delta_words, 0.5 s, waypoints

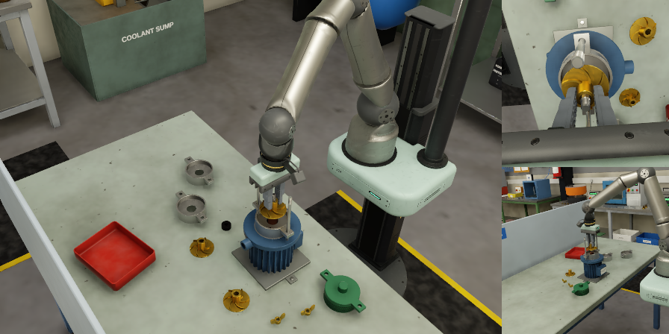R 58 903 897, 0 100 0, -80 0 -60, 20. Base. Camera 1117, 0 66 75, 100 -1 0

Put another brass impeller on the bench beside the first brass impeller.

R left 3 up 77 near 2 tipaway 0 close 20 B500500500
